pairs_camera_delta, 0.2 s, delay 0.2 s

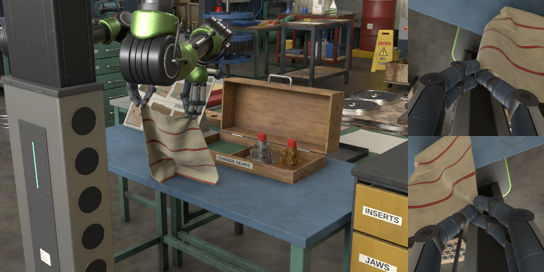R -39 -65 1472, -14 96 24, 51 28 -81, 0, tips 0 -7 146, 12 6 148, -12 0 145. L -192 -107 1617, -3 99 14, 87 9 -48, 0, tips 0 8 146, 12 -4 148, -12 -4 147. Base. Camera 600, -1 -96 -29

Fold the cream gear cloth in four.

R: position x=-15 y=-36 z=-94 rotation rx=-1.1 ry=-1.1 rz=+2.7 thumb thumb_x=+0 thumb_y=+12 thumb_z=-6 index index_x=+0 index_y=-12 index_z=-5 middle middle_x=+0 middle_y=-5 middle_z=-2 | L: position x=-17 y=-36 z=-93 rotation rx=-3.4 ry=-0.1 rz=+0.9 thumb thumb_x=+0 thumb_y=-14 thumb_z=-6 index index_x=+0 index_y=+11 index_z=-5 middle middle_x=+0 middle_y=+10 middle_z=-5 | base forward=+0 left=+0 turn_left=+0.0
